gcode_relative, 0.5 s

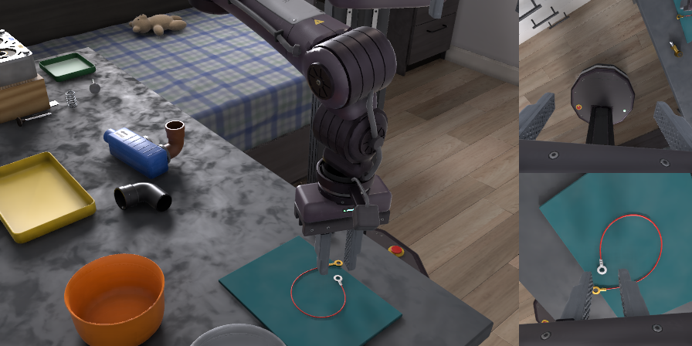R 604 -191 37, 0 0 -100, 13 -99 0, 28. L 444 14 327, 0 0 -100, 0 -100 0, 110. Camera 1155 -351 564, -82 8 -56, 10 100 0

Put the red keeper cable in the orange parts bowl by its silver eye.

T1 G91 G1 X-1.4 Y1.1 Z-0.5
T2 G91 G1 X-1.3 Y1.2 Z0.4
